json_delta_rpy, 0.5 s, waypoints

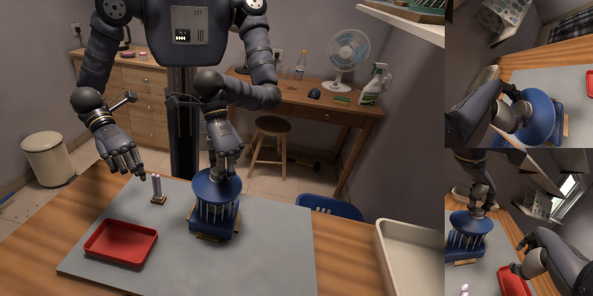R 517 -204 207, 29 29 -91, 87 31 38, 17, tips 15 24 125, 16 69 126, 6 44 75, -10 40 66, -21 39 59. L 552 -11 206, 0 0 -100, -98 -21 0, 33, tips 14 -20 124, 24 -68 125, 6 -68 125, -10 -43 56, -22 -42 51. Base. Camera 1008 -162 614, -78 27 -57, 29 96 6

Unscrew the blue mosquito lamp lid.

{"right": {"position": {"x": 0.1, "y": 0.3, "z": 0.0}, "grip": 0.19, "thumb": {"thumb_x": 0.0, "thumb_y": 0.2, "thumb_z": 0.0}, "index": {"index_x": -0.1, "index_y": 0.3, "index_z": 0.0}, "middle": {"middle_x": -0.1, "middle_y": 0.0, "middle_z": -0.3}, "ring": {"ring_x": 0.1, "ring_y": 0.2, "ring_z": -0.6}, "little": {"little_x": 0.3, "little_y": 0.0, "little_z": -0.2}}, "left": {"position": {"x": -0.8, "y": -1.6, "z": -0.8}, "rotation": {"roll": 0.3, "pitch": -0.1, "yaw": -47.6}, "grip": 0.50, "thumb": {"thumb_x": 0.3, "thumb_y": 5.6, "thumb_z": 0.0}, "index": {"index_x": -0.1, "index_y": -8.7, "index_z": 0.0}, "middle": {"middle_x": 0.0, "middle_y": -9.8, "middle_z": 0.0}, "ring": {"ring_x": 0.1, "ring_y": 2.5, "ring_z": 7.7}, "little": {"little_x": 0.2, "little_y": 2.4, "little_z": 5.4}}, "base": {"forward": 0.2, "left": 0.0, "turn_left": 0.0}}
